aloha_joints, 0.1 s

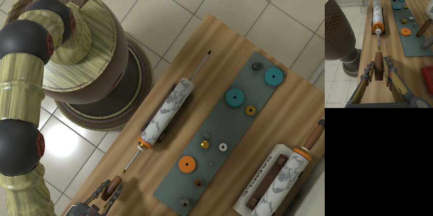R joints 53 30 30 83 25 72 23, 405 -311 71, 1 64 -77, 100 -2 0, 27. Torso joints 239. Base. Camera 467 -99 1352, -6 7 -100, 83 56 -1
[0.921, 0.518, 0.526, 1.447, 0.432, 1.254, 0.402, 0.21, 0.239, 0.000, 0.000, 0.000]

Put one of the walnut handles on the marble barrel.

[0.903, 0.510, 0.531, 1.459, 0.430, 1.248, 0.397, 0.15, 0.239, 0.000, 0.000, 0.000]
